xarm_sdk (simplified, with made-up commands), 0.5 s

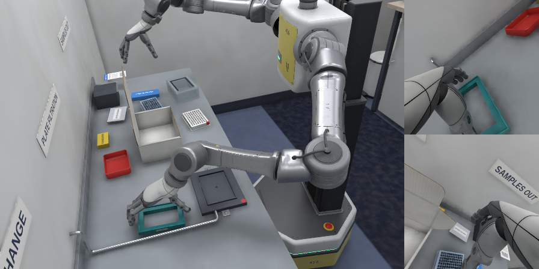R 691 -99 284, 0 0 -100, 100 0 0, 104, tips 9 -10 133, 25 112 135, 7 113 135, -11 113 131. L 639 500 24, 0 0 -100, -100 -8 0, 104, tips 6 30 124, 25 -132 122, 7 -133 122, -11 -134 117. Base. Camera 502 1164 769, -2 -81 -58, -99 8 -9
right.set_servo_cartesian([690.7, -99.3, 284.1, -179.9, 0.1, 90.0])
right.set_gripper_position(850)
right.move_thumb(8.8, -9.9, 133.1)
right.move_index(24.9, 112.2, 134.9)
right.move_middle(6.5, 112.7, 135.3)
right.move_ring(-11.4, 113.1, 131.4)
left.set_servo_cartesian([638.5, 500.0, 24.3, 179.9, 0.0, -85.3])
left.set_gripper_position(850)
left.move_thumb(6.4, 29.9, 123.7)
left.move_index(24.9, -131.7, 121.9)
left.move_middle(6.5, -133.1, 121.8)
left.move_ring(-11.4, -134.1, 116.9)
base.move(0.0, 0.0, 0.0)

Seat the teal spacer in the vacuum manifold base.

right.set_servo_cartesian([690.6, -99.5, 284.1, -179.9, 0.0, 90.0])
left.set_servo_cartesian([638.8, 500.1, 12.4, 180.0, 0.1, -85.4])
left.move_thumb(6.7, 30.7, 122.3)
left.move_index(24.9, -124.2, 127.9)
left.move_middle(6.5, -123.1, 128.3)
left.move_ring(-11.4, -124.8, 124.5)
base.move(-0.1, 0.1, 0.0)
